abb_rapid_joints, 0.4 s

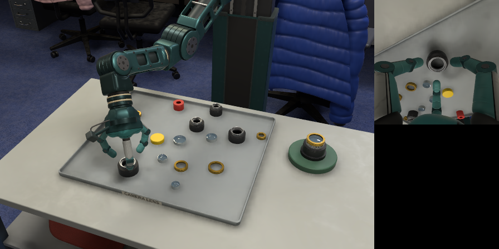R joints 17 55 51 31 -80 130, 677 -120 53, 0 0 -100, -82 -57 0, 62, tips 0 -39 146, 34 20 146, -34 20 146. Torso joints 657. Base. Camera 1368 308 755, -75 -28 -60, -34 94 -1
MoveAbsJ [16.6,55.2,50.7,30.8,-79.7,130.2], vmax, fine, tool0;
g_MoveTo 61.8;
Set_thumb [0.0,-38.9,145.7];
Set_index [34.4,19.8,145.9];
Set_middle [-33.8,19.5,146.2];
Set_torso [656.9];
Set_base [0.0,0.0,0.0];

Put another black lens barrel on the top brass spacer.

MoveAbsJ [16.5,53.9,46.1,31.5,-74.6,127.0], vmax, fine, tool0;
g_MoveTo 52.0;
Set_thumb [0.0,-33.9,138.7];
Set_index [29.3,16.8,138.9];
Set_middle [-29.8,17.5,139.2];
